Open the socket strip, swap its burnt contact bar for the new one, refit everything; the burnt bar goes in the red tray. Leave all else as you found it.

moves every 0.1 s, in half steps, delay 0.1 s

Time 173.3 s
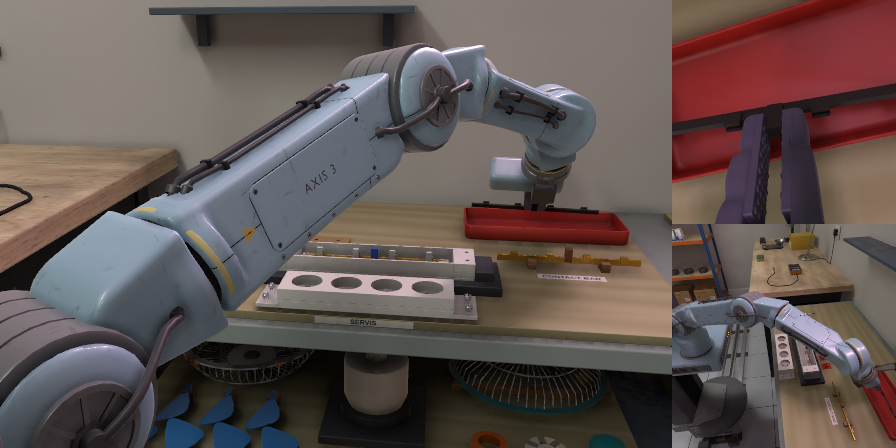C519 R584577494514576563598501478009e521525405

hold
hold
R500514500
R500526500502500501500
R501530498
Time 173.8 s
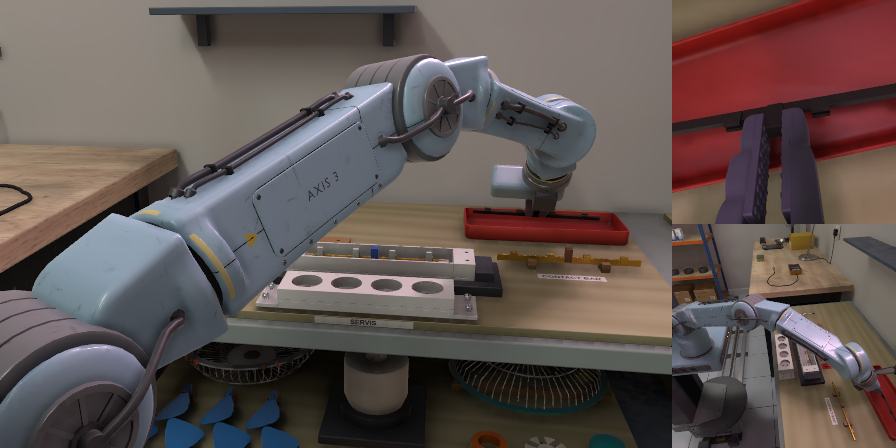C519 R584580494514576563598501478009e521526405

R501524498
R500518500
R500512500
hold
hold
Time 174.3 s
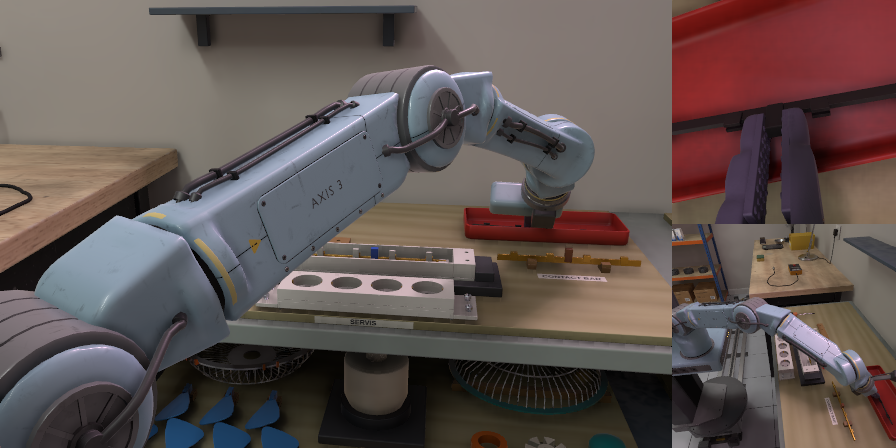C519 R584585494514576564598501478009e522528405

hold
R500500500500500500510
R500500500500500500506
hold
hold
hold
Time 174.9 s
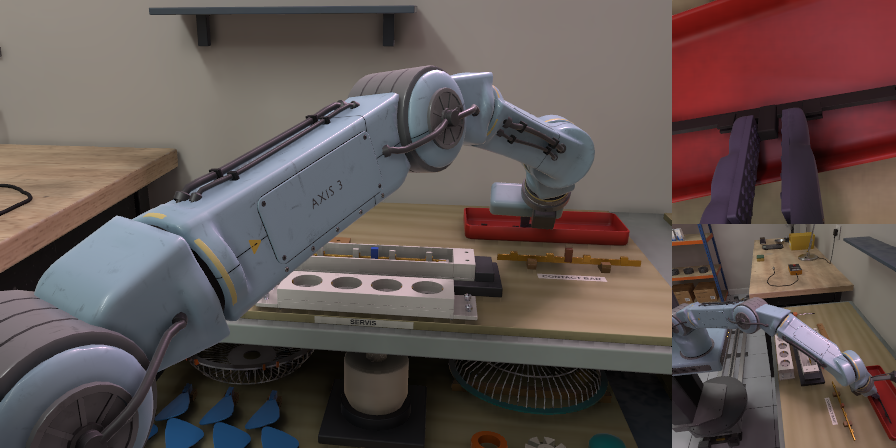C519 R584585494514576564598501478015e522528405

R503498499
R502488497
R500474488
R499464478497500501500
R501470470492498502500
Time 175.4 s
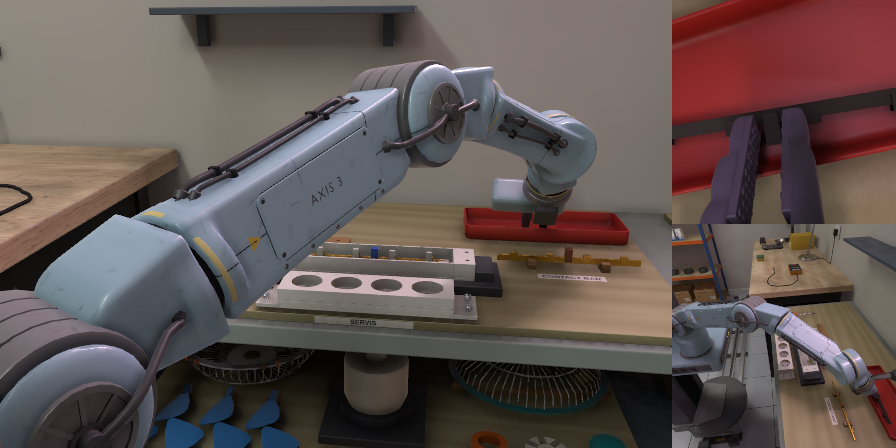C519 R584581492514576564598501478015e521523403

R505482449478496506500
R508492419458494508500
R510498401446492510500
R508502396441492509500
R509506410451494508500
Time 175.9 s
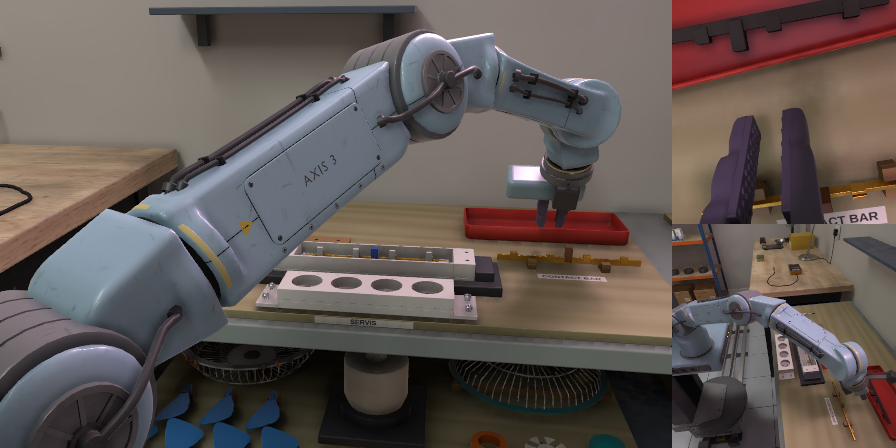C519 R586577473506593536599501483015e522521402

R507506437472498504500
R505506461487500502500
R500502484
R499502497497500501500
hold
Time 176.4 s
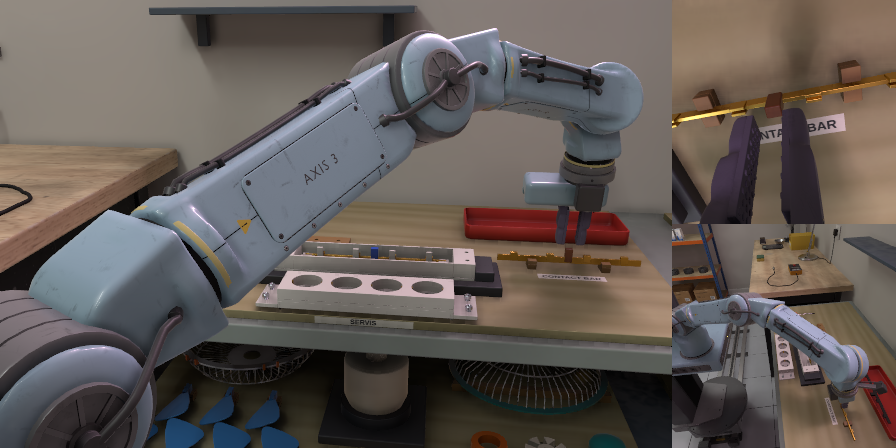C519 R587579461502598518599500485015e522521401

R500500500
hold
hold
R500510500
R500520500
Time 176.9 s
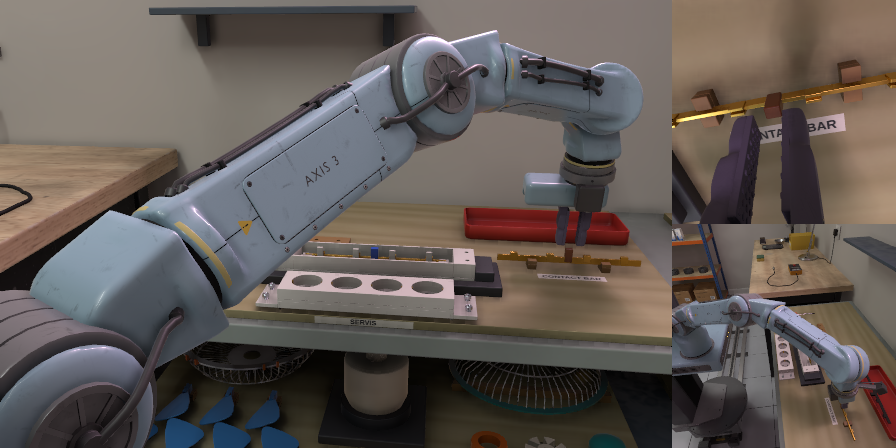C519 R587579460502598518599500485015e522522402

R499522502
R497518501
R498512499
R498506499500500500485
hold
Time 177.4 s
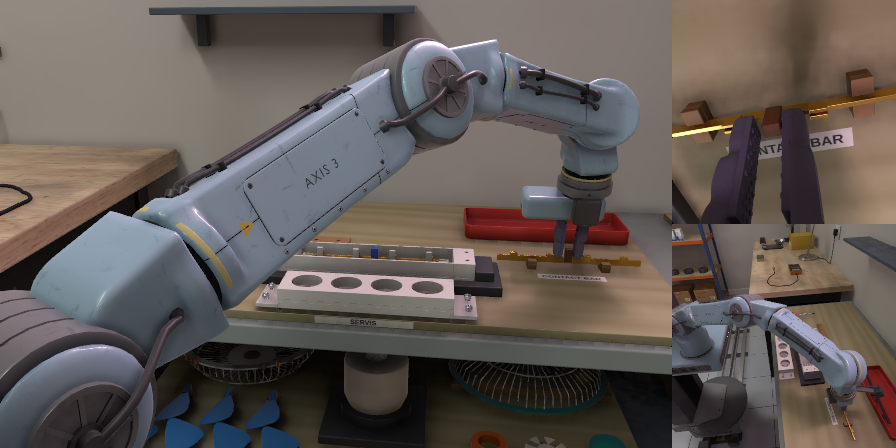C519 R587584460502598518599501484014e522522402

hold
hold
hold
hold
R497496501
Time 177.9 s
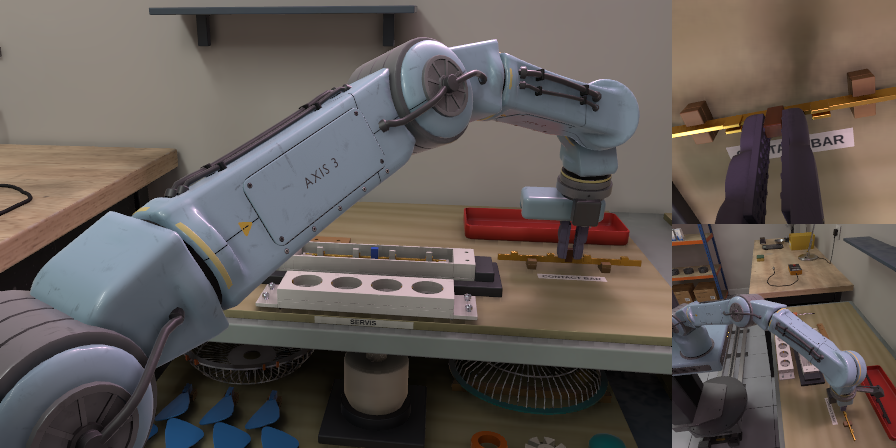C519 R587584460502598518599501485009e522522402

R493476500
R485454498
R457454493e464432490
R429468490
R411476489
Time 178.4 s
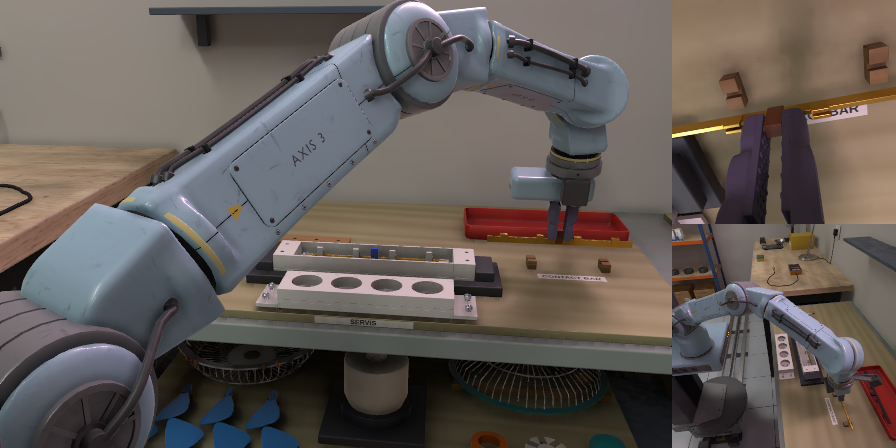C519 R578575459502598518599500485009e514509401

R400486485
R387494482
R380498482
R376500482
R370500481
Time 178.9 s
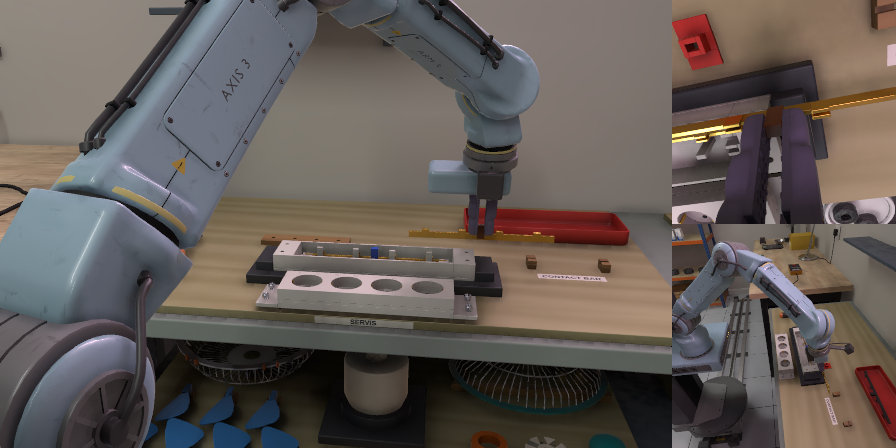C519 R547573455502598518599500485009e491487397

R374500481
R380500482
R393506485
R433522491
R474534496
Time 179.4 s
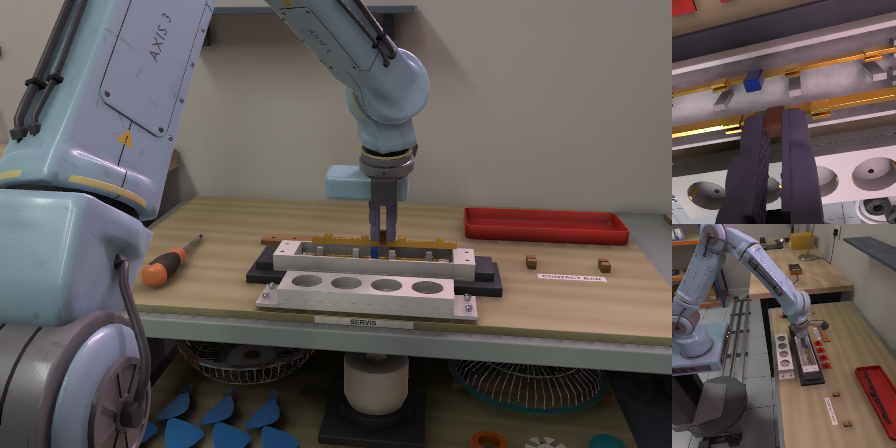C519 R517575451502598518599500485009e473478392

R496524500
R500508500
hold
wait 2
R500502500
R500506500
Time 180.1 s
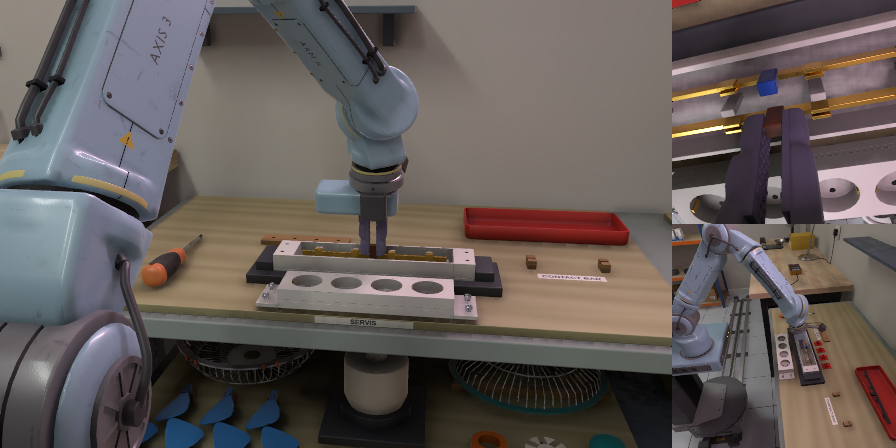C519 R517579451502598518599501485009e474479394

R500508500
R500508500
R500506500
hold
R500502500
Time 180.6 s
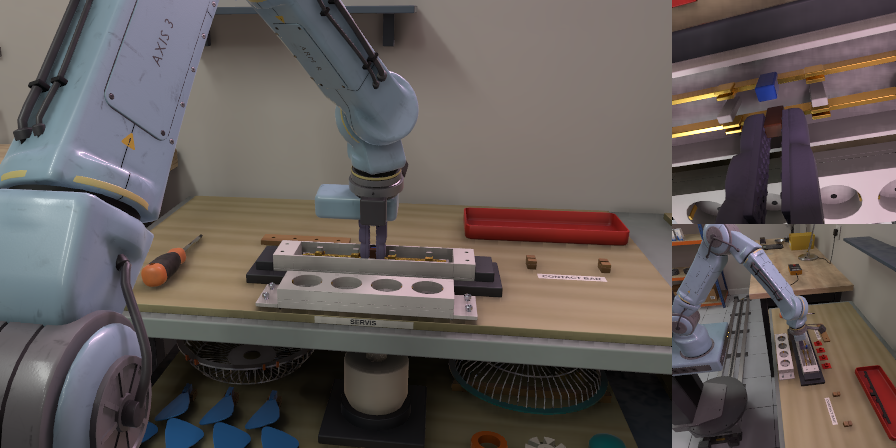C519 R517580451502598518599501485009e474479394

hold
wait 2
R500504500
R500506500
R500506500
hold
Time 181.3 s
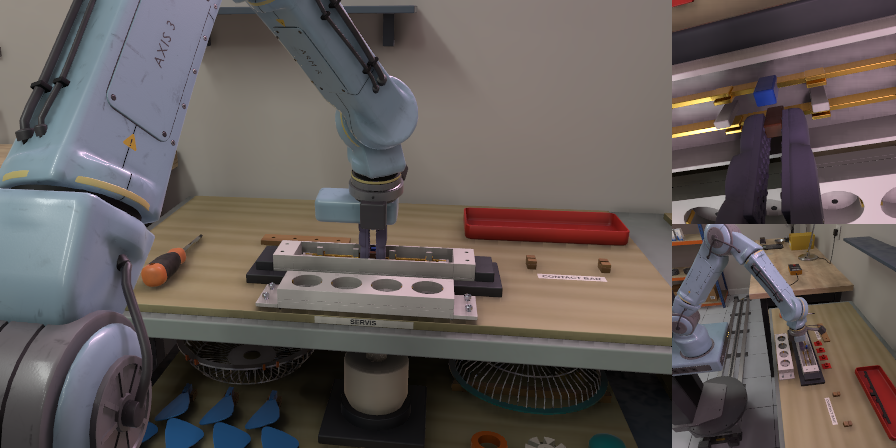C519 R517582451502598518599501485009e475480395

hold
R500502500500500500510
R500502500500500500506
hold
hold
R500498500
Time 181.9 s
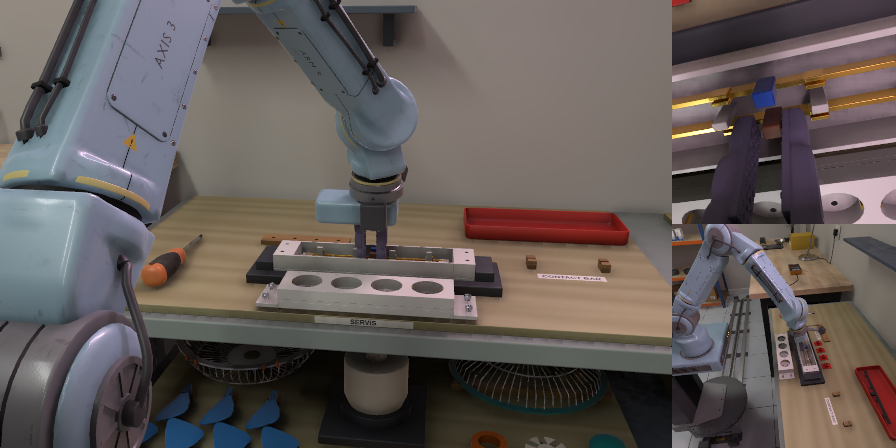C519 R517582451502598518599500485015e475480395

R501496498
R503484499e506492490
R503466499
R514464511499484502500
R531482530495456501500
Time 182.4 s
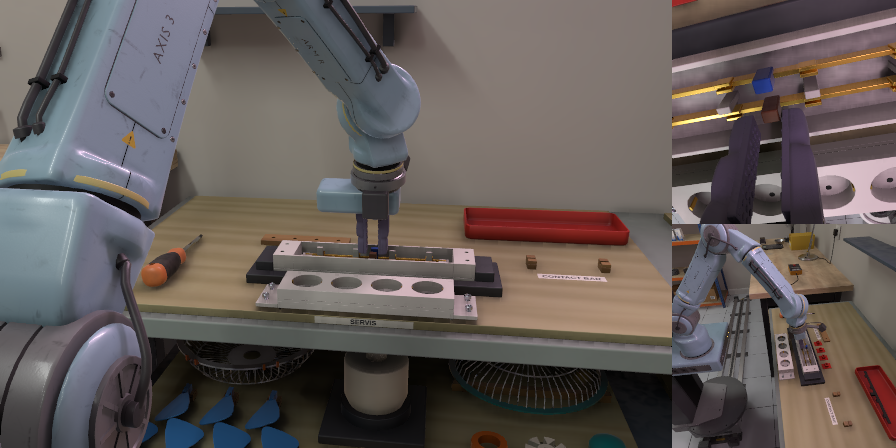C519 R518577451502598518599501486015e475478393

R547498539491432499505
R543500537492418498500
R541500533492414498500
R539502532491414495500
R541502533492412493500
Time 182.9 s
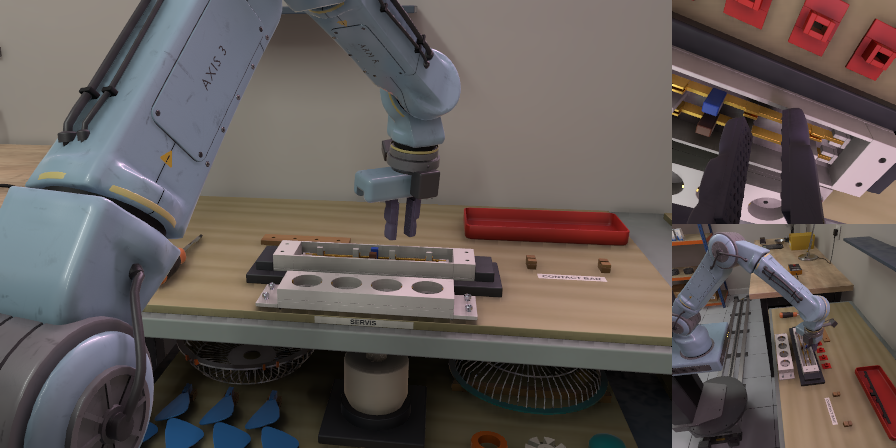C519 R530575461495600507581500559020e490488398

R541502533495410492500
R542510534495414492500
R542518534495422492500
R532528528499442495500
R517536515500472496500
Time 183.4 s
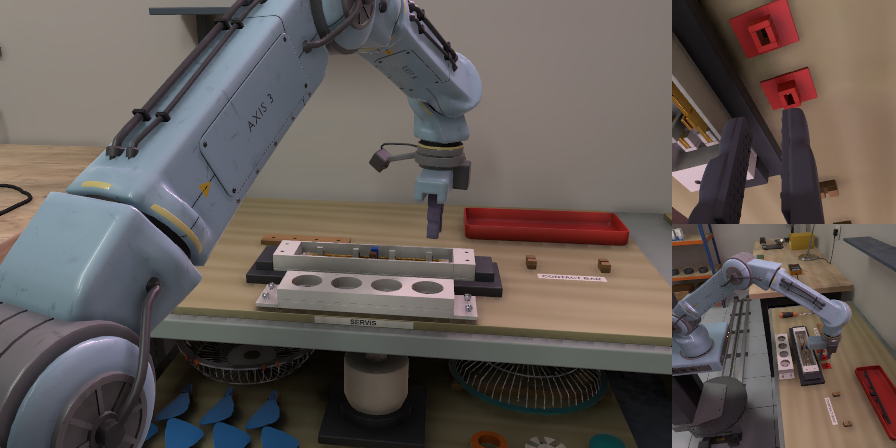C519 R541579470499600500520500598020e501501405

R506530506501490498500
R501514503
hold
hold
R499510497500502500500
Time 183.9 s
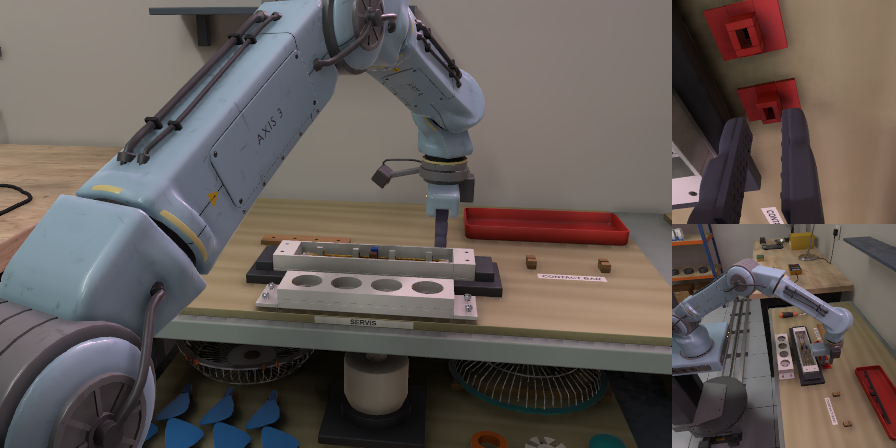C519 R542583471499600501515499599020e502504406

R499518497
R501520498
R500516500
R499510497
hold
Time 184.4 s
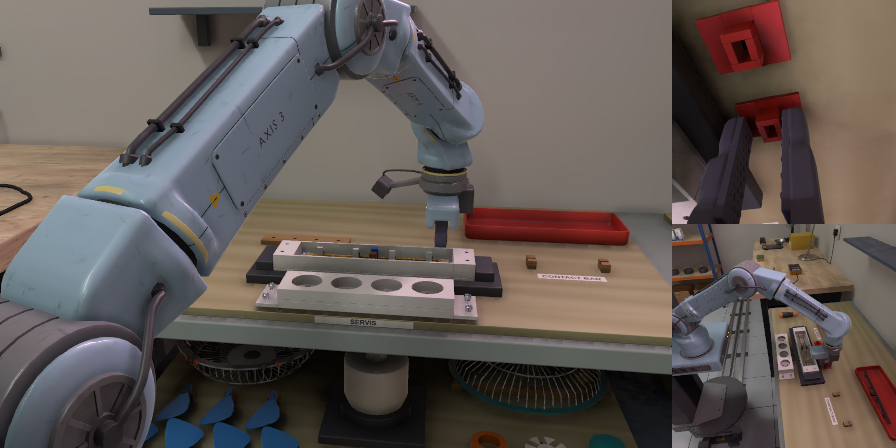C519 R542587470499600501516500599020e502505406

hold
R500500500
R500500500500500500480
hold
hold
hold
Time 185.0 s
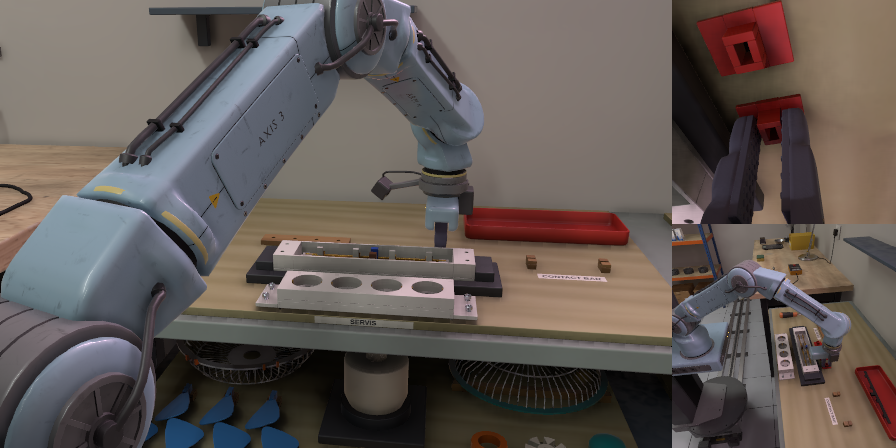C519 R542587470499600501516499599012e502505406

hold
hold
R500490500
R500472500
R496454486
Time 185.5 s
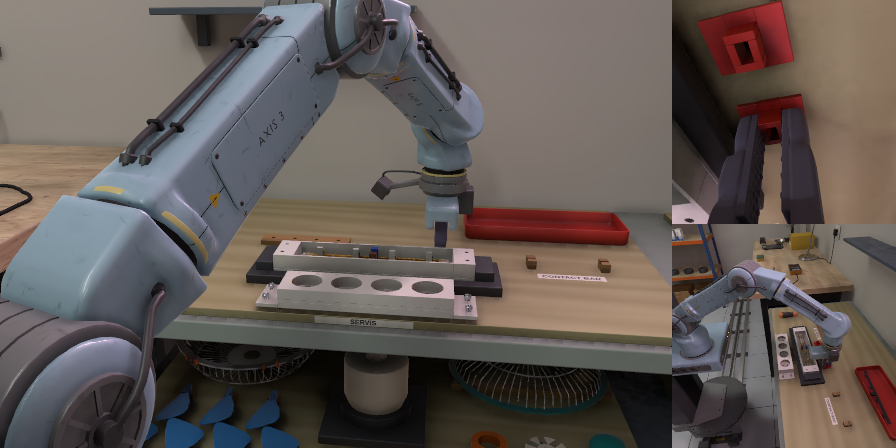C519 R542586470499600501516499599011e502504406

R488442465
R480448444
R474474431498498499500
R476496435e487448455
R484506453
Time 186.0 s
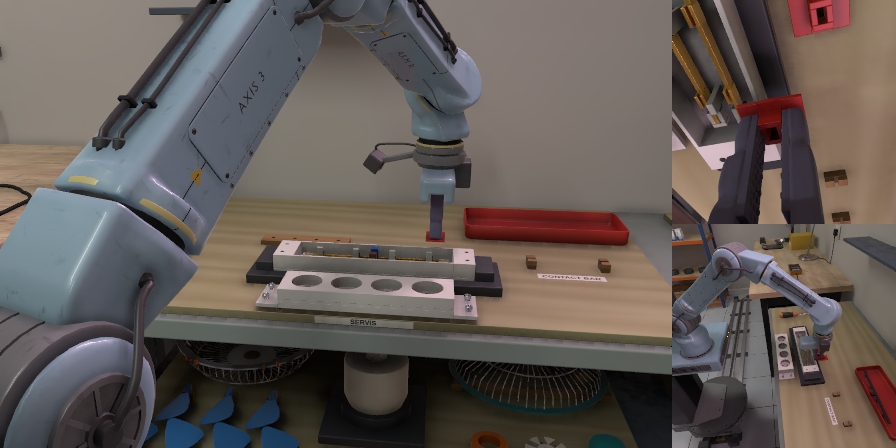C519 R537575457500600501515499599011e497488394

R492510474
R496506491
hold
R500500500
hold
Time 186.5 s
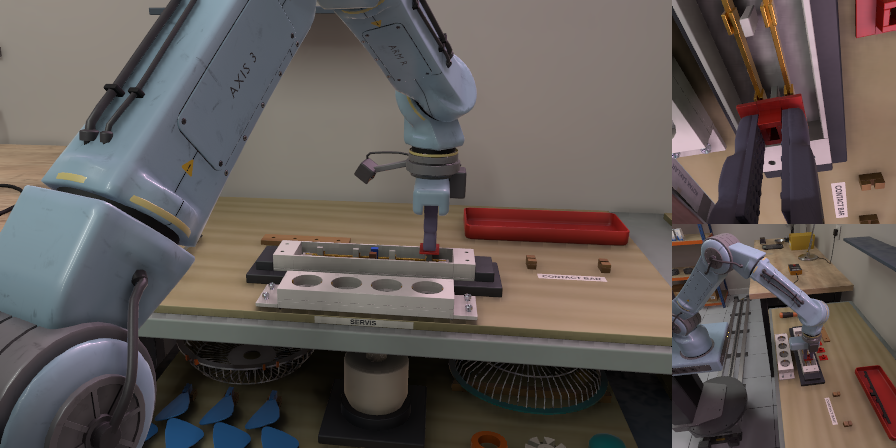C519 R535576452500600500515500599011e497486393

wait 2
R500502500
R500504500
R500508500
R500510500
R500512500
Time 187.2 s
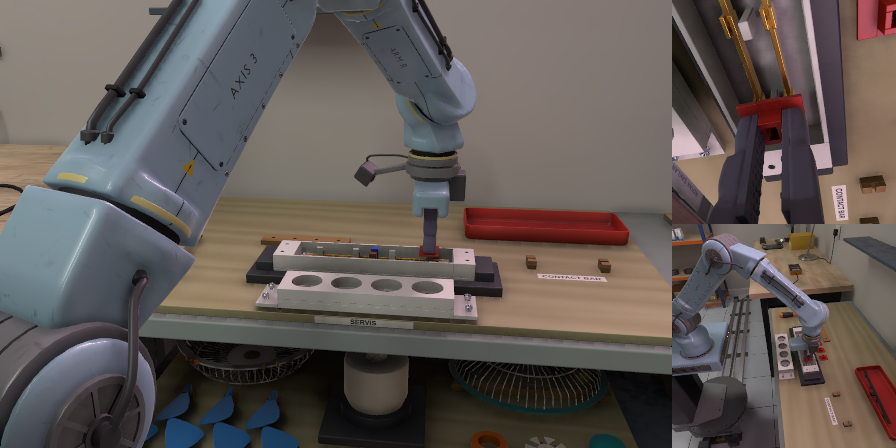C519 R535578452500600500515500599011e497486393

R500512500
R500508500
R500504500
R500502500502500501500
hold
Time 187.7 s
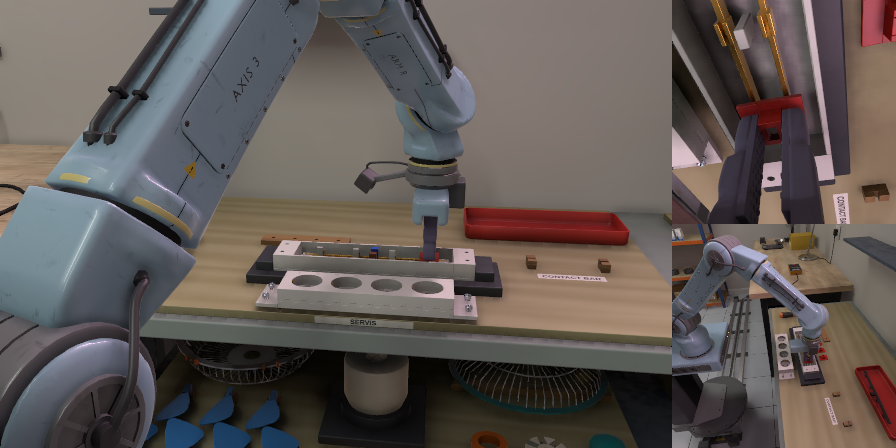C519 R535580452500600501515499599011e497487394

hold
hold
R500500500500500500510
R500500500500500500508
hold
hold
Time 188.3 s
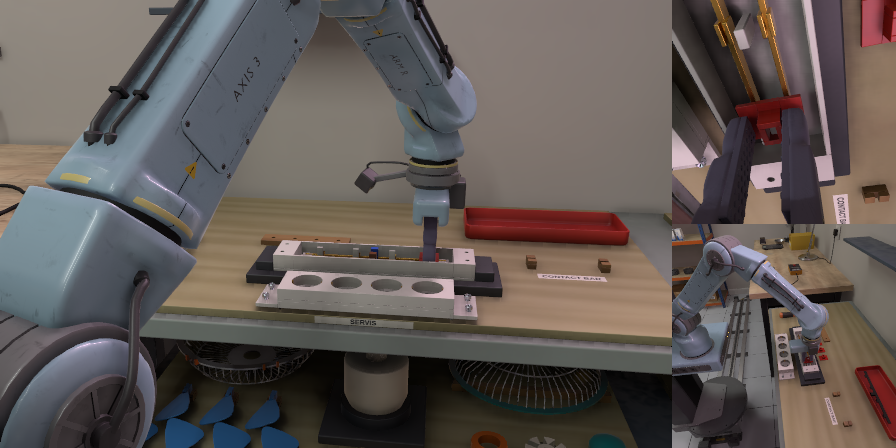C519 R535580452500600501515499599020e498487393

hold
R501498503
R500488504
R499474506
R493472528
R486486564
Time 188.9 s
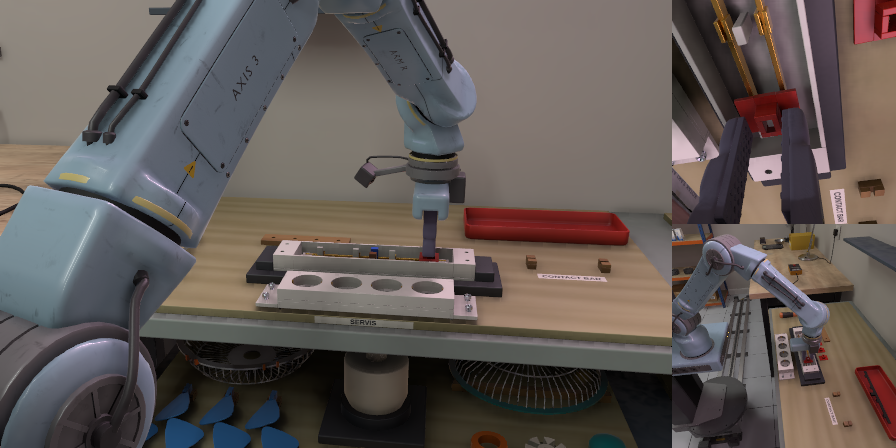C519 R535576454500600501515499599020e496487394

R481508584
R481524579
R485534561
R492538530
R499528509
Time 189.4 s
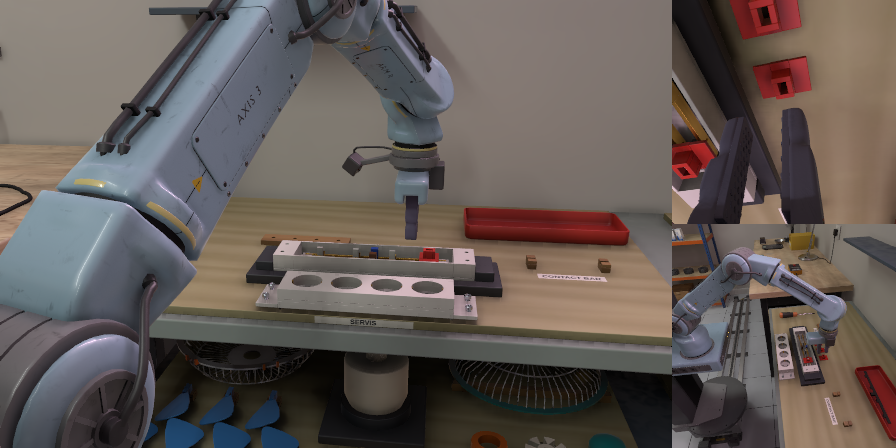C519 R530580472500600500515500599020e496499406

R502514501
hold
hold
hold
R498508499500502500500
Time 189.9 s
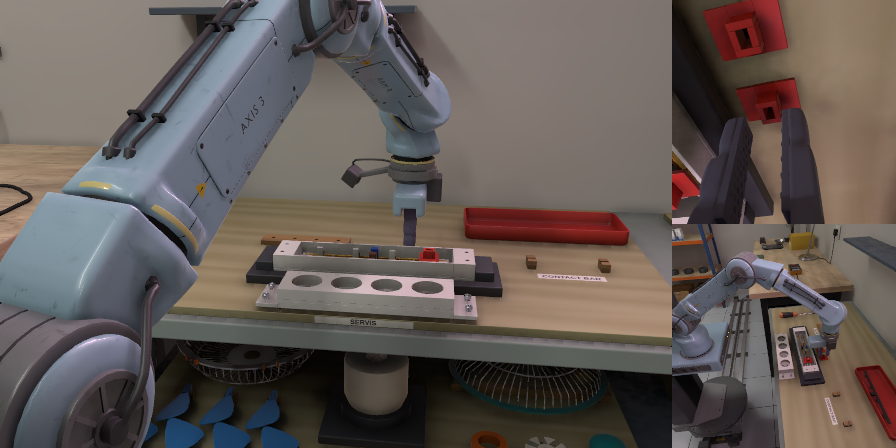C519 R531583472500600501515499599020e496500406

R498516499
R499520497
R499516497
R499510497
hold
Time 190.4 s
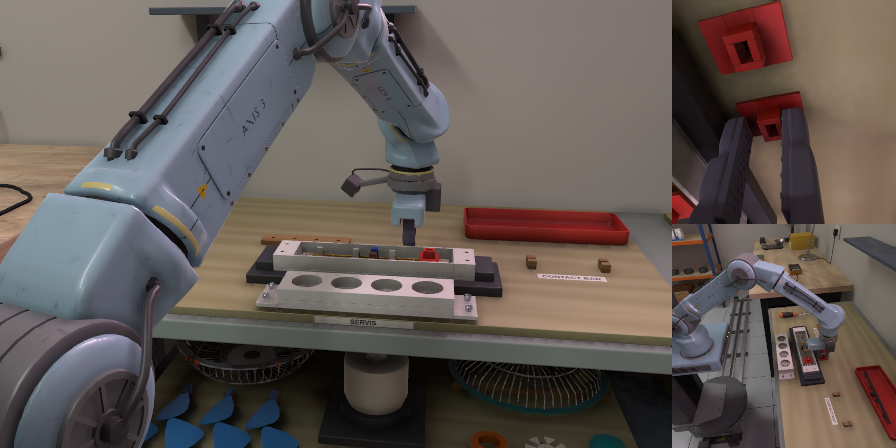C519 R530587472500600501516499599020e496501407

hold
R500500500500500500480
hold
hold
hold
hold
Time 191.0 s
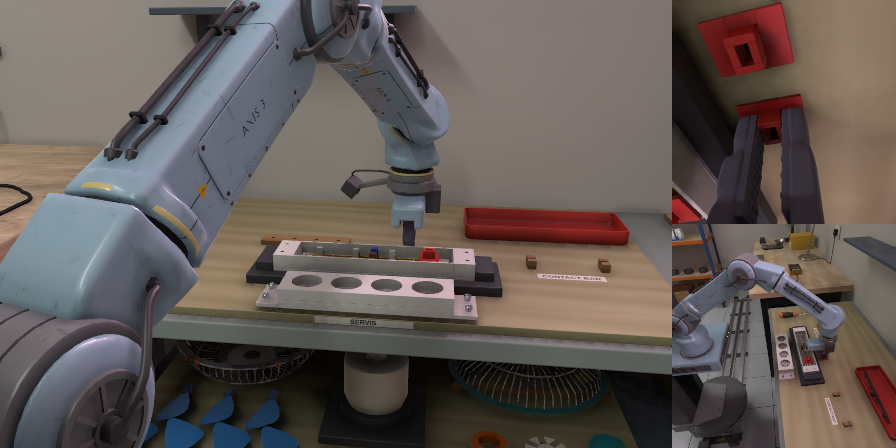C519 R530587472500600501516499599012e496501407

hold
R500498500
R501482498
R499462495
R490446478
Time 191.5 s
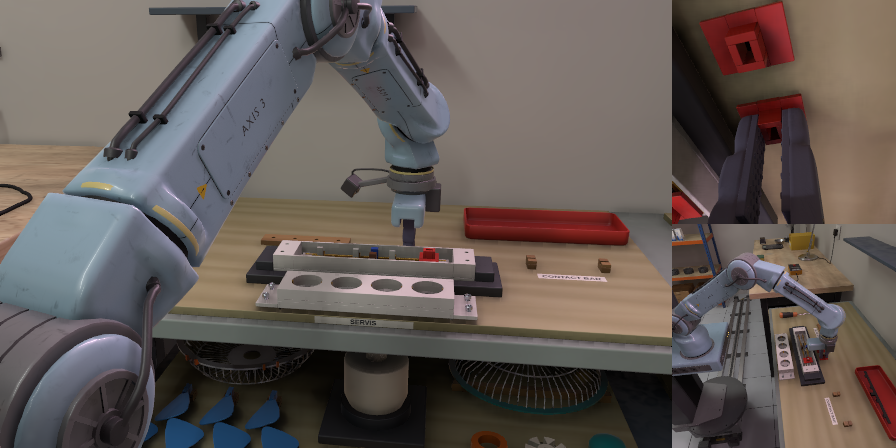C519 R530585472500600501516499599011e496499405

R482442457
R472460437
R470486429498498499500
R476502442
R485508466
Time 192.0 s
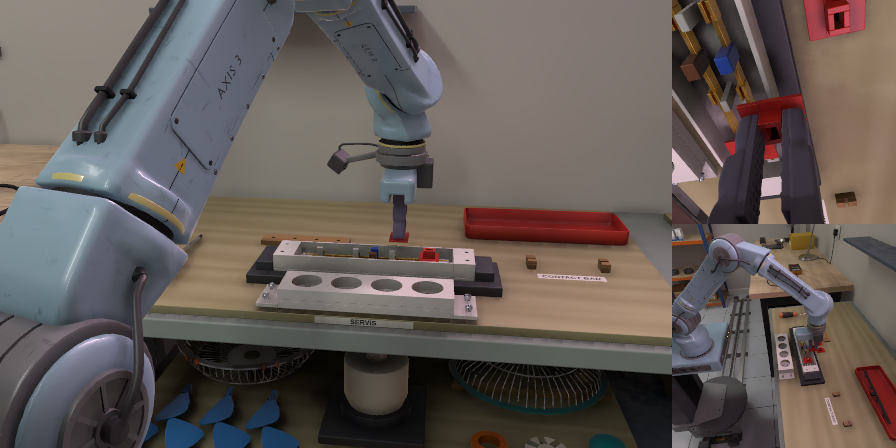C519 R524575457500600501515499599011e490484394

R493508484
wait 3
R500500500
hold
R500502500
R500504500502500501500
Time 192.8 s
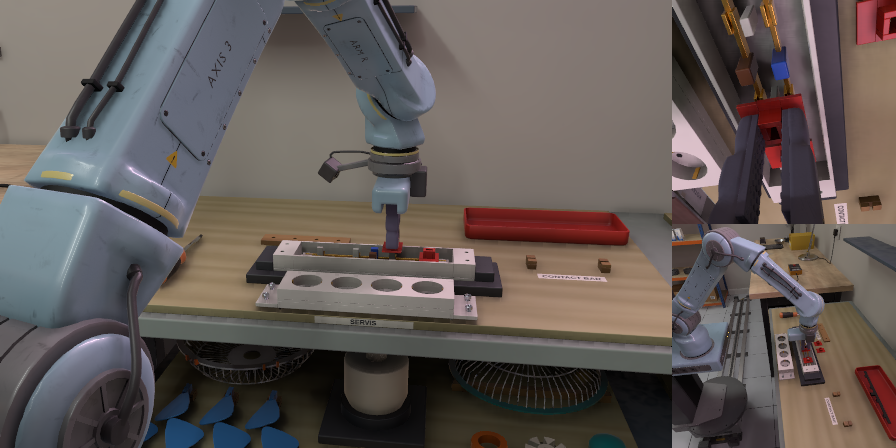C519 R523576454500600500515500599011e489483393

R500508500
R500510500
R499512502
R500514500
R500510500
